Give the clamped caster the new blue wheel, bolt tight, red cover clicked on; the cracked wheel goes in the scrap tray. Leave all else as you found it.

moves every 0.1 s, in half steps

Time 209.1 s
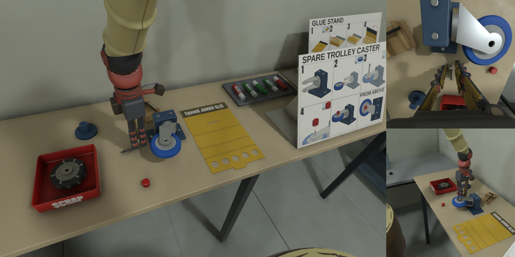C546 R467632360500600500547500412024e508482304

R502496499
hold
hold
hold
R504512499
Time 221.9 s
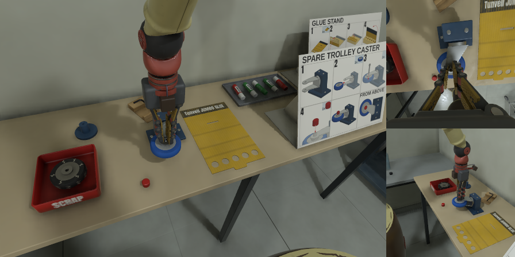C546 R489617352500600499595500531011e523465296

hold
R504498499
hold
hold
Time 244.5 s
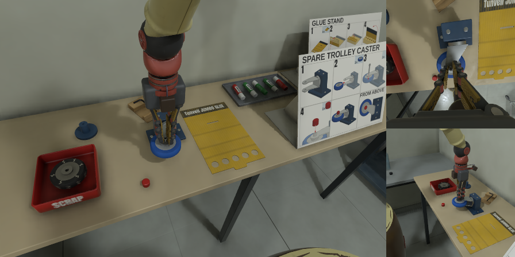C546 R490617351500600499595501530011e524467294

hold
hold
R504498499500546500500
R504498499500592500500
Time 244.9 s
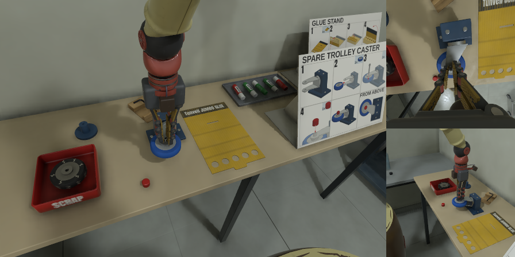C546 R489617351500600499596500528010e524467294

R504498499500616500500
R504498499500618500500
R504498499498618501500
R504498499498618501500
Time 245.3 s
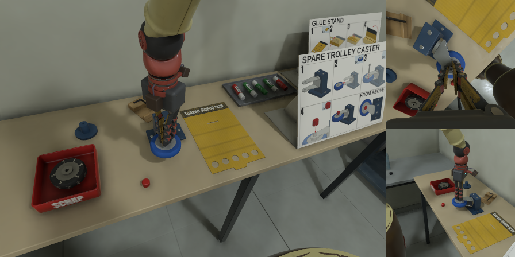C546 R490617352500600500581500442010e524467294

R504498499498618501500
R503496497500618500500
R503496497500620500500
R503496497498620501500
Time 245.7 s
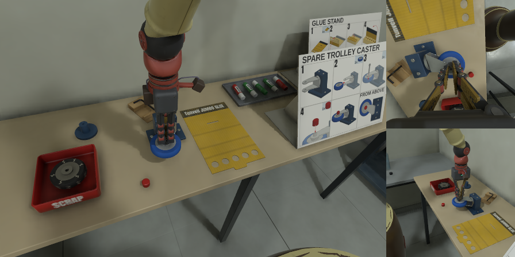C546 R490617352500600500511500401010e524467293

R503496497498618501500
R501496497498618501500
R501496497498618501500
R501496497498620501500
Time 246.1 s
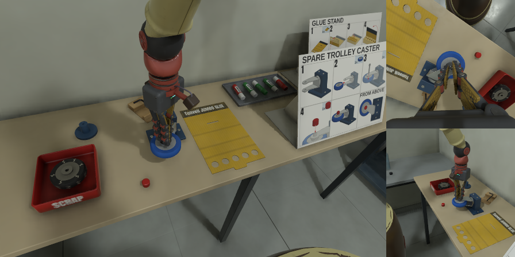C546 R490617352500600500442500419010e524467293

R501496497498620501500
R501496497498618501500
R501496497498618501500
R499496498498618501500
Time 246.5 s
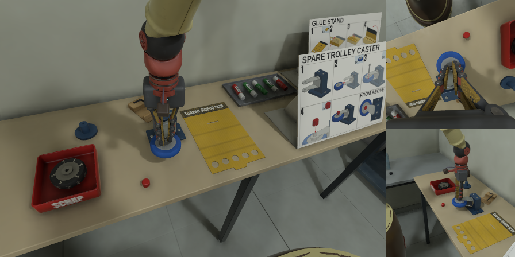C546 R490617352500600500401500489010e524467294

R499496498500618500500
R499496498500618500500
R500496500501620502500
R500496500499620503500
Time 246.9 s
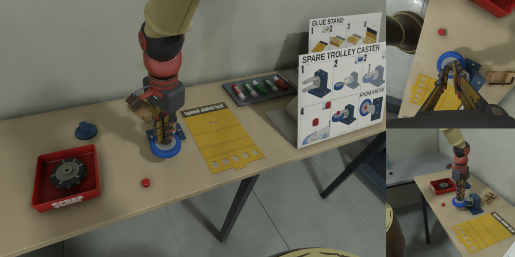C546 R490617351500600500432500574010e524467294

R500496500498618501500
R500496500498618501500
R500496500500618500500
R502496499500620500500
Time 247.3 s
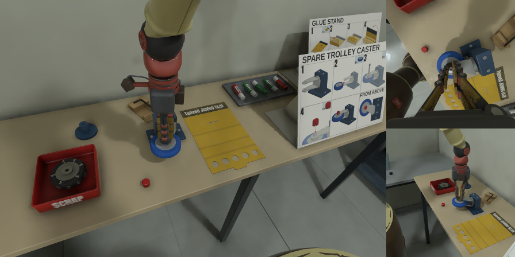C546 R490617351500600499499501600010e524467294

R502496499500618500500
R502496499500612500511
R502496499500572500500
R502496499501530502500
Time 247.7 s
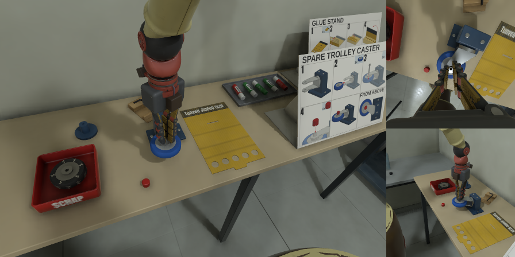C546 R490617351500600500573500569011e524467294

Re492498518
hold
hold
R504498499
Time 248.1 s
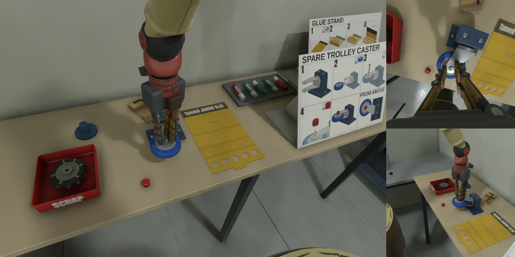C546 R490617352499600500574500567021e524466294

hold
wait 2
R503472497
R502444499500498500493
R499406509501496502500
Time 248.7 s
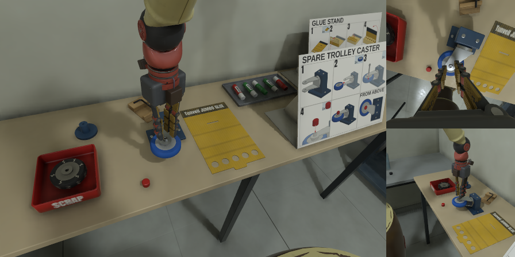C546 R490610352499600500574500567021e525463292

R495396521501496504500
R479430559497496503500
R467488595494496502500
R457530620492496501500
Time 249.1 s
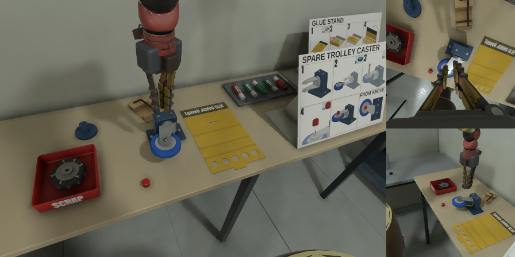C546 R485600365497600498572503569014e526462293

R455540623494496500500
R460536617497496503500
R461534610499496504500
R464538605500496506500
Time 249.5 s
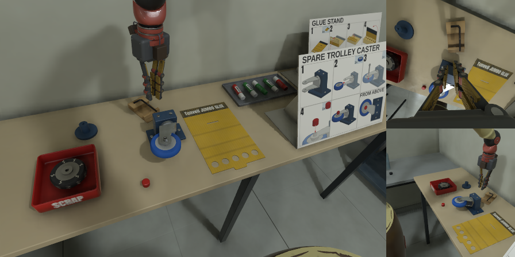C546 R476609389497600494570507571014e519479312

R467548595
R472560576
R479564554
R487554535
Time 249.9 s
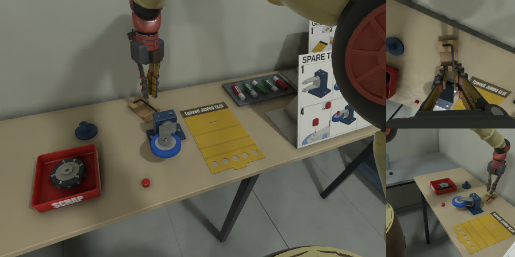C546 R471621404496600493569508572014e514497325

R492534520
R496514508
hold
R502498499
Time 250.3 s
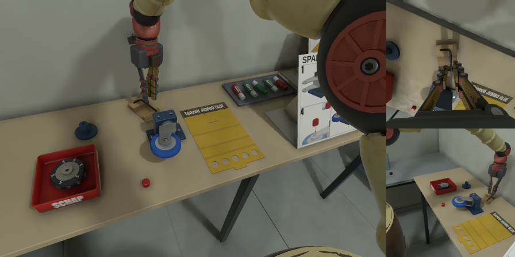C546 R470624406495600494569507572014e513502327

R504498499501498502500
hold
hold
R501496497
hold
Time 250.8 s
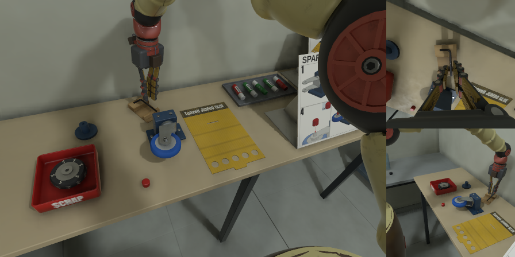C546 R470625406495600494568508572014e514502327

hold
hold
R501512497
R501530497502502499500
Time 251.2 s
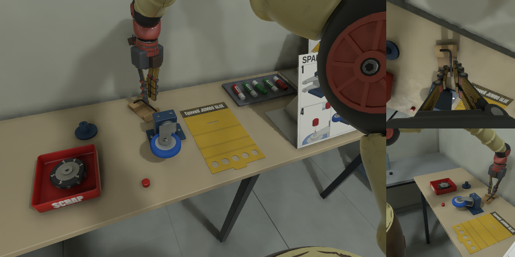C546 R470626406495600494569508572014e513503327

R501542496
R499540496
R501530496500500500500
R503522497500500500486
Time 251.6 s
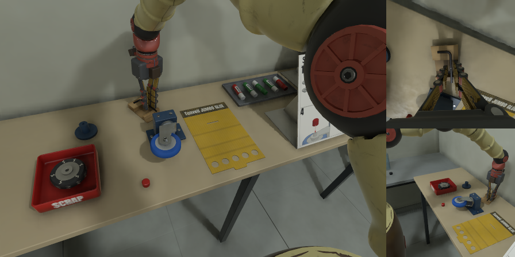C546 R469634406495600495569507572014e512508329

R502506499
hold
hold
hold
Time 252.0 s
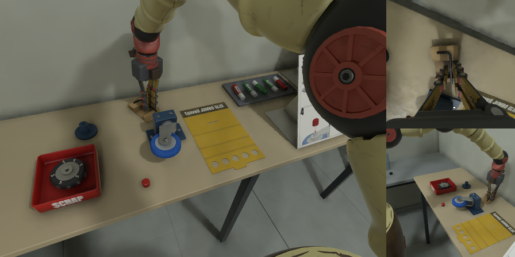C546 R469635406495600495569507572010e512509329

hold
hold
hold
hold
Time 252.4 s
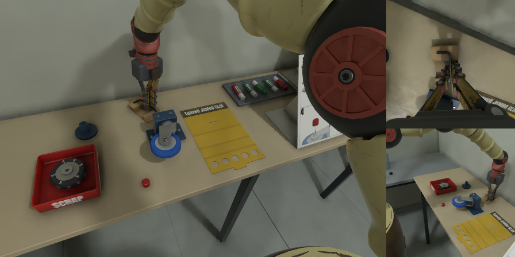C546 R469635406495600495569507572005e512509329

R504474499
R505450496502498499500
R508418493511482502500
R513406483520460503500
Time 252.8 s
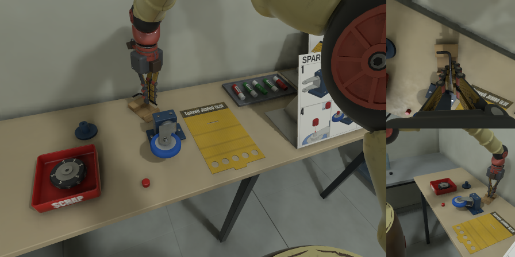C546 R470625405494600500563504578005e513502326

R518416472533434503500
R523444464545418501500
R524468459552412498500
R522472462552418496500
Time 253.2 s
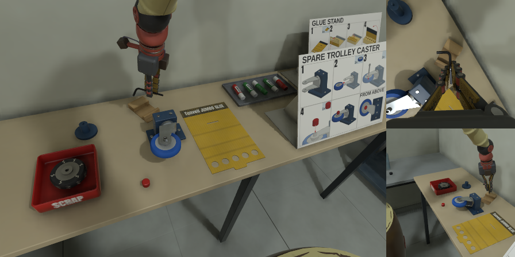C546 R474615398487595527512475596005e519481311

R518478468542442498500
R515484477532466499500
R515488482526480501500
R512486481524484502500
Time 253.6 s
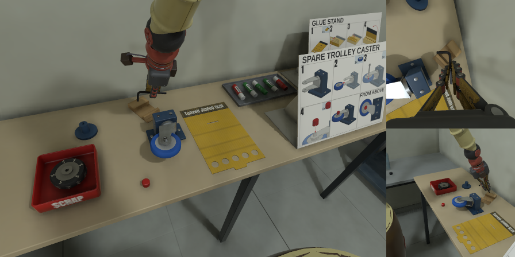C546 R476612394479588542489455589005e523473302

R511484479522484503500
R511484477522482501500
R510486481522482501500
R510490481521484499500
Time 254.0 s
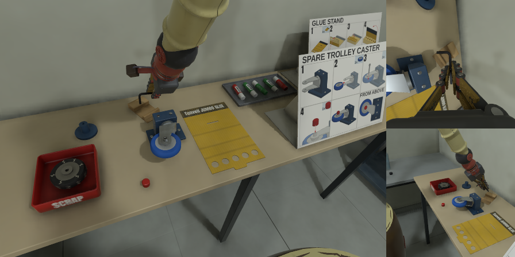C546 R478609389472580553478441577005e528473293

R510492481521484499500
R510492481521482499500
R510490481522480501500
R516488473532468501500
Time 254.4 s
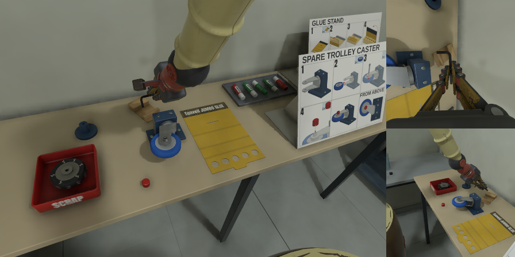C546 R480608386465571561468430564005e531474289

R524486459548452502500
R525486452550442507500
R523490453543440514500
R517494460530444523500
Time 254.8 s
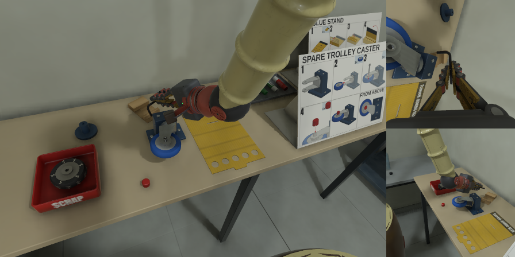C546 R483606378441551563455415527005e539477290

R515498465520450531500
R514496469510452534500
R514496469505452537500
R513494472500452534500
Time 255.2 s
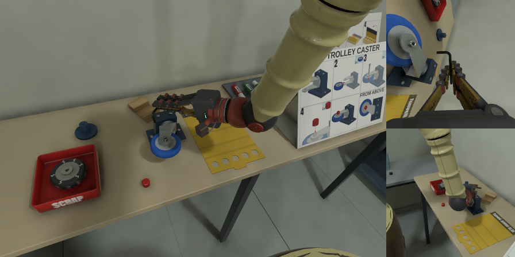C546 R485606371414529542470405506005e550488304

R513496472496450531500
R512496474496448525500
R511498477497446520500
R510502479497444516500
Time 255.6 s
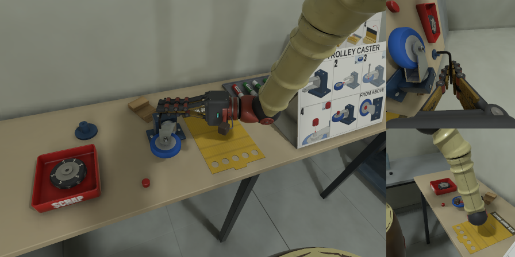C546 R488605366401511503489401500005e556501317

R508508482498446511500
R508518486498460505500
R504526492499478503500
R501522496
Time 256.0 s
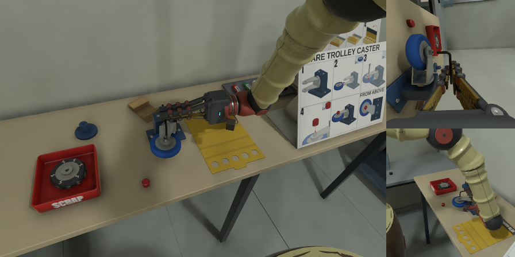C546 R489609364402507479493400499005e557512326

hold
R501498497
hold
R501498497502500499500
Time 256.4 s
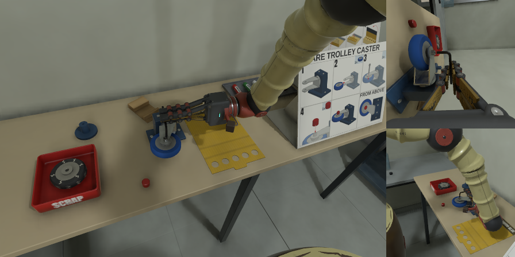C546 R489610363402507479493400499005e557513327

R500498500
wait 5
R499496498
hold
hold
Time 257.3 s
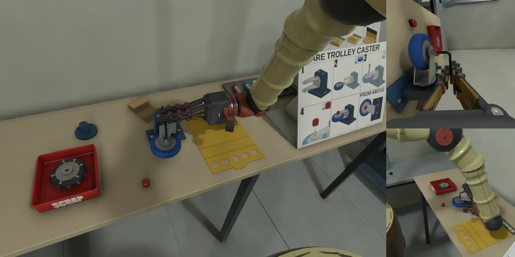C546 R489610364403507479493400498005e557513327

hold
R496500495499500498500
R493502494501498496500
hold
hold
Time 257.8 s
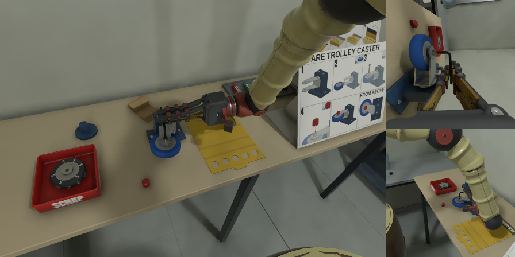C546 R488611363403509478491400498005e556513327

hold
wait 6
R499498498
R499500498
R499502498
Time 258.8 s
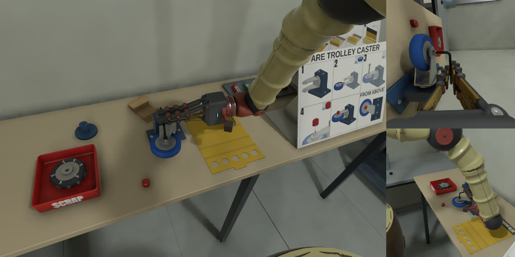C546 R488611363403509478491400498005e556513327

R501504497
R501506497
R501508497
hold
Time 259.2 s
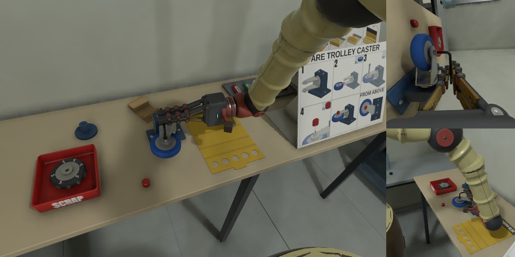C546 R488612363403509478491400499005e556514327

hold
hold
R501500496503500501500
R501496496501500504500
R501494496501500504500
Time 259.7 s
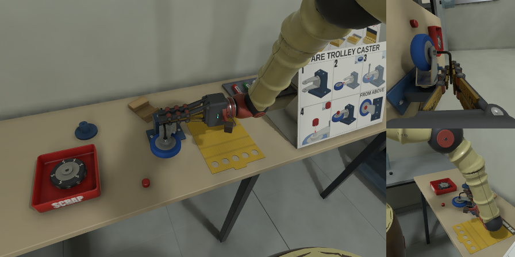C546 R488612363403507478493400500005e556515328

R501492496501500504500
hold
hold
hold
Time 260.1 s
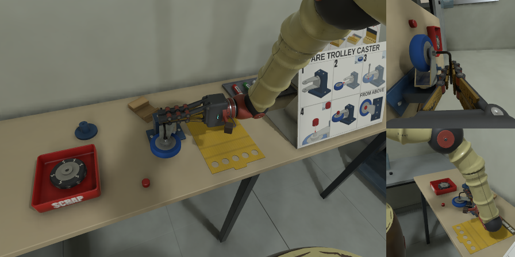C546 R488611363403506478494400499005e556515327

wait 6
R502496499
R504496501
hold
hold
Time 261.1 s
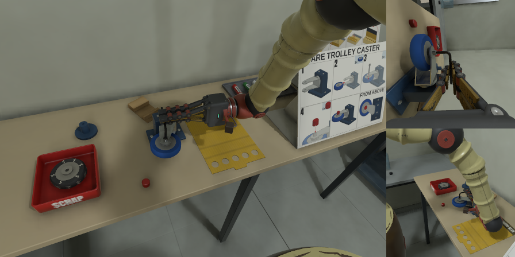C546 R489611363403506478494400499005e556515328

R499500498
R499504498
R501506497
R501504497
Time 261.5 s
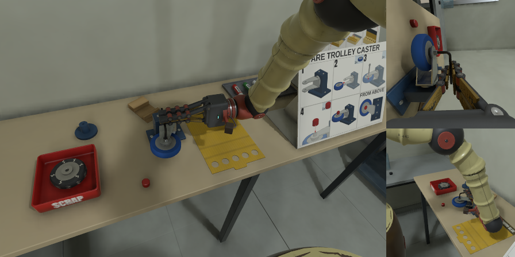C546 R489612363403506478494400499005e556516328

R501502497
hold
hold
R506498498500512500500
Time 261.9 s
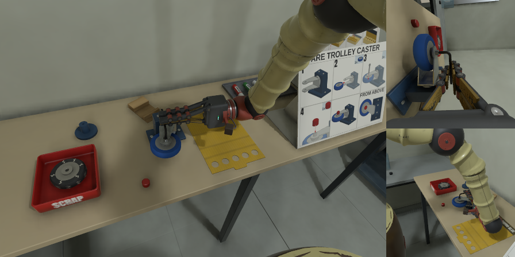C546 R489613363403506478494400499005e556517328

R512498498500524500500
R516496496502534499500
R516496496502536499500
R515496495500536500500
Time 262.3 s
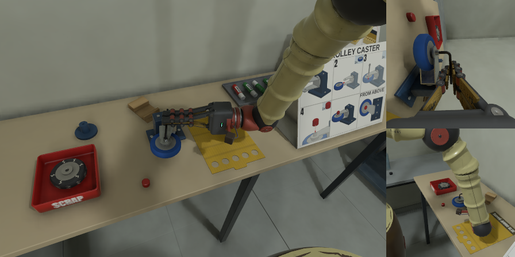C546 R491613363400506500494400500005e559512323

R515498495498536501500
R516498492500536500500
R516498490500536500500
R516498490500536500500
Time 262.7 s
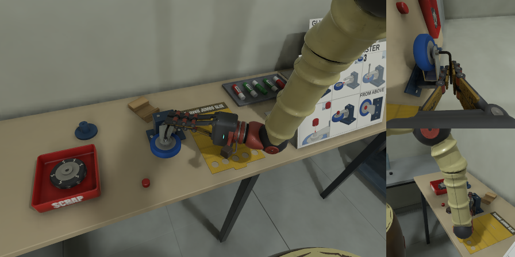C546 R494613362404506527495400501005e560507318

R513498489500536500500
R512498487500536500500
R512496487500536500500
R512496485500536500500
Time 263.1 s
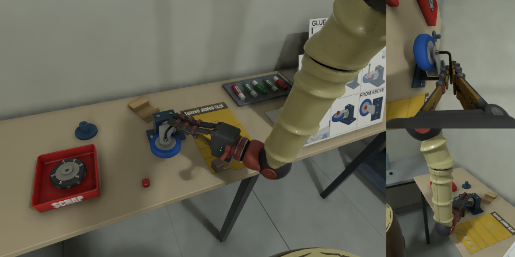C546 R497613361413506549495400503005e556505313

R510496486500534500500
R509498484500534500500e451500477
R507498485498536501500e441502473
R506498483498536501500
